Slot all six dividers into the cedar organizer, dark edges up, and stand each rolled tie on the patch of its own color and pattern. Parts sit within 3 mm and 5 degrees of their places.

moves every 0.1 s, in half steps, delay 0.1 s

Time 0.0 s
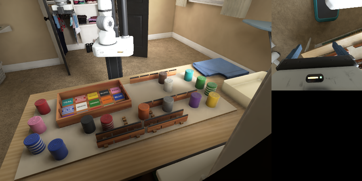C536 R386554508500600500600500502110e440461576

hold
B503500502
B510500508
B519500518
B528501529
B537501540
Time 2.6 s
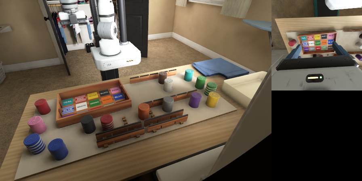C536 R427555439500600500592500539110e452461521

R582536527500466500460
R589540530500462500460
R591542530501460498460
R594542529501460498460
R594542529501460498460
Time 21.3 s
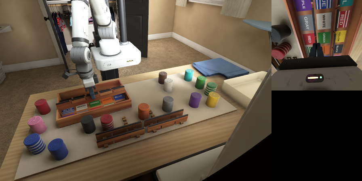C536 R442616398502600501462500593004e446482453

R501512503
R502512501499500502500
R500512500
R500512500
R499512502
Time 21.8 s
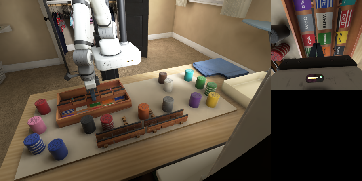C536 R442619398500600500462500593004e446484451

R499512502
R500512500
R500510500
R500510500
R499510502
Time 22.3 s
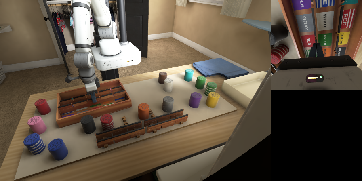C536 R442622398500600500462500593004e446485449

R500512500
R500512500
R500512500
R500512500
R500510500
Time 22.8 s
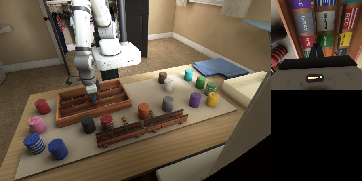C536 R442625398500600500462500593004e446487447

R500506500
hold
hold
R500500500500500500517
R500498500
hold
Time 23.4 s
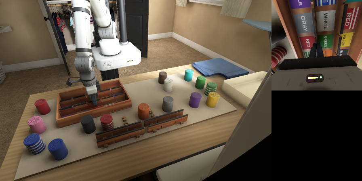C536 R442626398500600500462500593006e446488446

R500494500500500500508
R500478500
R501454498
R508424490
R518408477
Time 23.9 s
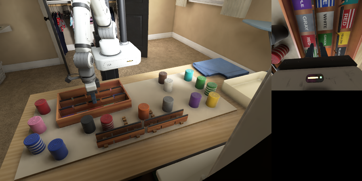C536 R442620398501600500462500593020e446485449

R537414453500502500500
R552434431
R566458417502502501500
R570476411502504501500
R572492410500504500500
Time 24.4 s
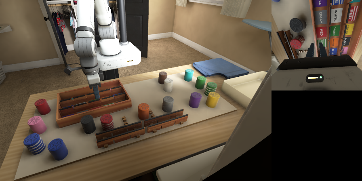C536 R454603383500600501463499593018e452482454

R572502410
R570516410498502499500
R567528413498504499500
R559550423
R548566438500502500500
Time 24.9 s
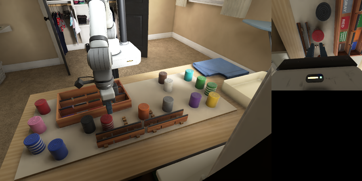C536 R471606360500600500466500594018e461495440

R531568464
R514556484
R503530497
R500512500
hold
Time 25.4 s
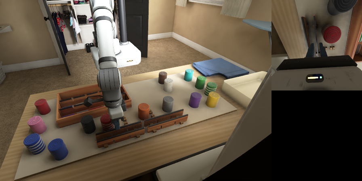C536 R477619353500600501467499594018e465509430

hold
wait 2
R498514499
R497530501
R497538501
R499534502
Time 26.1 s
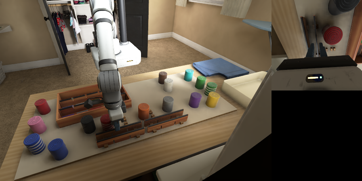C536 R477622353500600500467500594018e465511429

R499524502
R500514500500500500482
R500506500
hold
hold
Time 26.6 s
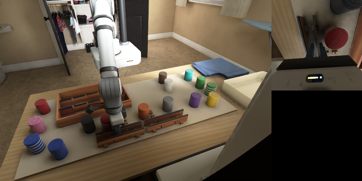C536 R477627353500600501467499594018e465514428

hold
hold
R500500500
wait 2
R500478500
R499454502
R497420503500504500500
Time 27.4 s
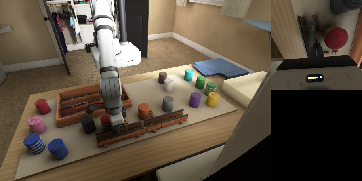C536 R477626353500600501467499594004e465513428

R489402507500508500500
R473398516500518500500
R459406528500526500500
R448426535499534502500
R444444540501536503500
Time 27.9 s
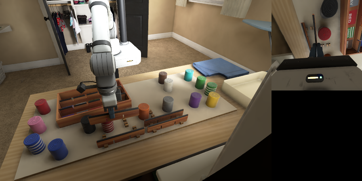C536 R472604357500600500478500598004e462499437

R444464540501538503500
R442472540500540500500
R442480540500540500500
R442484542502538501500
R442490540501538503500
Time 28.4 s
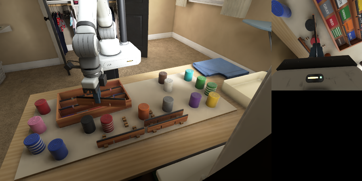C536 R458594367499600500512500599004e455488447

R444494540501538503500
R442496540501538503500
R442498542501538503500
R442500540500538500500
R444502540500540500500
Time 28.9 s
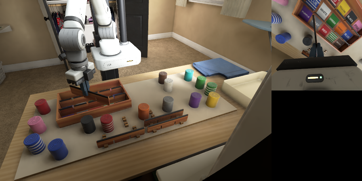C536 R443593377498600502544500590004e448482453

R444506540502540501500
R444508540501538503500
R442510540501538503500
R442514542502538501500
R444522542502538501500
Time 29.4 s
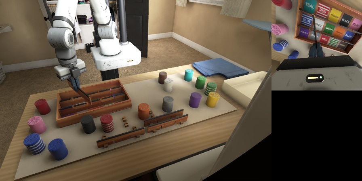C536 R429594388498600503572500569004e442478459

R444530540502538501500
R448544537501538503500
R453558535502534501500
R467562523500522500500
R483552513500510500500
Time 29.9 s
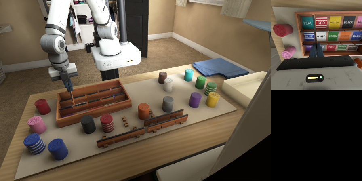C536 R415604398499600505591499542004e435480458

R494530504
hold
hold
R502500501
hold
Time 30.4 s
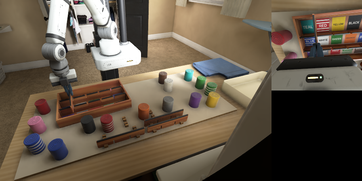C536 R413611399499600505592499538004e432482455

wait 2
R500500500
R498504499
R498508499
R498510499
R501510498
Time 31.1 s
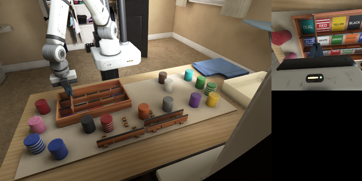C536 R413612399499600505592499538004e432483455

R501510496
R501510496
R501510498
R502512501
R502512501496500499500
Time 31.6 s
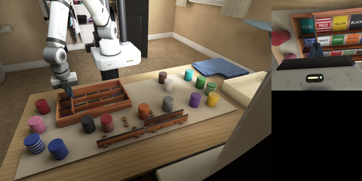C536 R413615399499600505592499538004e432484453

R499512502494500498500
R497510501494500498500
R499512502496500499500
R499512502
R499512502
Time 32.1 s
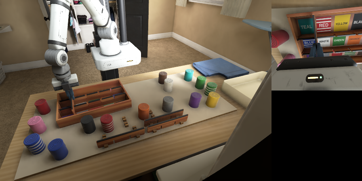C536 R413618399500600501592500538004e431485452

R500512500
R500512500
R500510500
R500510500
R500512500
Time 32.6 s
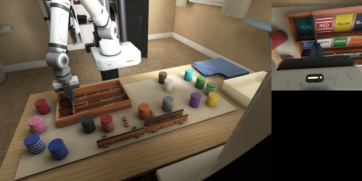C536 R413621399500600501592500538004e430487451

R502516501
R500512500
R499512502
R500512500
R500512500
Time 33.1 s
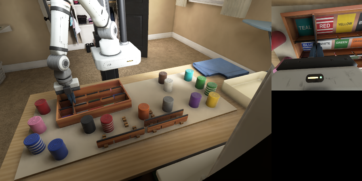C536 R413625399500600501592500538004e430489449

R500510500
hold
R500502500
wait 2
R500500500500500500515
hold
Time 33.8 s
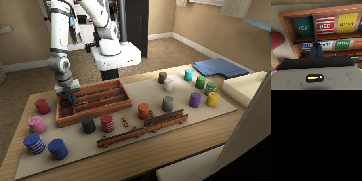C536 R413626399500600501592500538004e429490448

hold
R500496500
R500476500
R503452497500498500500
R516426489500490500500
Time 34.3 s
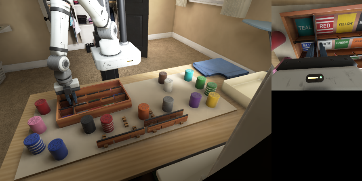C536 R413623399500600501592500538019e430489448

R532412475500480500500
R549420461500470500500
R558438454500464500500
R561460451500460500500
R561472451500460500500
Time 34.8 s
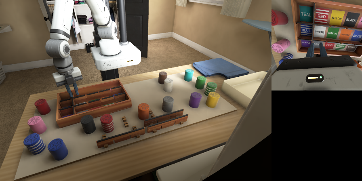C536 R423605391500600501581500558019e437481456

R561482451501460498500
R563486449501460498500
R563490449500460500500
R563494451500460500500
R561496451498460499500
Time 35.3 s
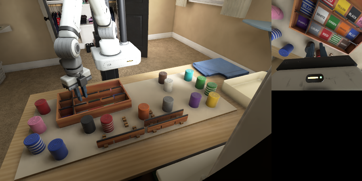C536 R439601378499600501556500583019e445484451

R561498451498460499500
R561500451500460500500
R563502451500460500500
R561504449501460498500
R563506451501460498500
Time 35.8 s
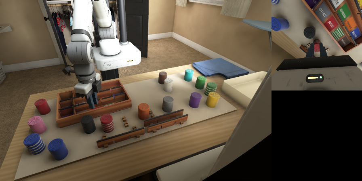C536 R455601365499600501523500597019e452490444

R561512451500460500500
R563516451498460499500
R563520451498460499500
R561528451498462499500
R558548452500462500500
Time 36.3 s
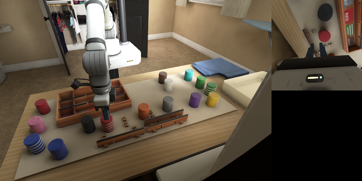C536 R470604352499600501488499599019e460501435

R552562456500466500500
R535564472500476500500
R517554487
R505532497499496497500
hold
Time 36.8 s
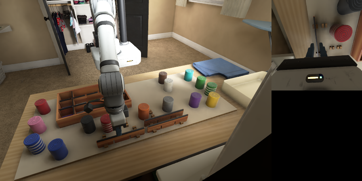C536 R480618345499600501467499595019e466517426

hold
hold
hold
hold
R500514500
R500530500
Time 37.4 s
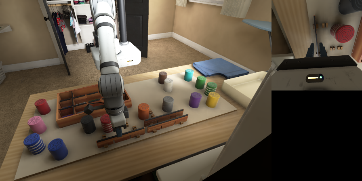C536 R480619345500600500467500594019e466517426

R499538502
R499534502
R499524502
R500514500500502500482
R500506500
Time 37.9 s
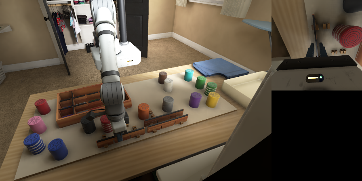C536 R480627345500600501467500594019e467522424

hold
hold
hold
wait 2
R500478500
R499454502
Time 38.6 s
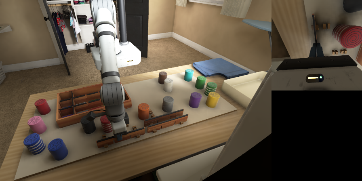C536 R480627345500600501468499595004e467522424

R495422515499508502500
R491410533499518502500
R488416549500530500500
R486436561500536500500
R484458566502538501500
